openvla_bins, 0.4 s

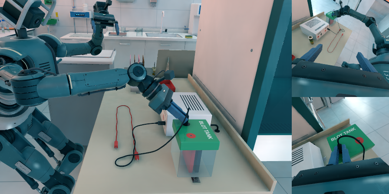R 123 67 711, 75 66 8, -23 38 -90, 12. L -203 -340 1124, 24 81 -54, -92 2 -39, 110. Base. Camera 1344, 4 -92 -39

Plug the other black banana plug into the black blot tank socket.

127 120 125 127 131 122 0 128 128 128 128 128 128 255 128 128 128
